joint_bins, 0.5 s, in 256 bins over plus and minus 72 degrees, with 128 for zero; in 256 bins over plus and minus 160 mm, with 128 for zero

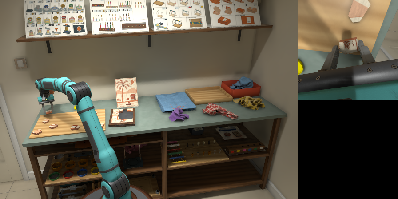R joints -74 22 80 0 77 15, 286 785 70, 0 0 -100, -85 52 0, 47. Base. Camera -783 -725 905, 79 45 -42, 48 -88 -3

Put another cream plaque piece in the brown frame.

141 116 146 128 122 157 94 128 128 128
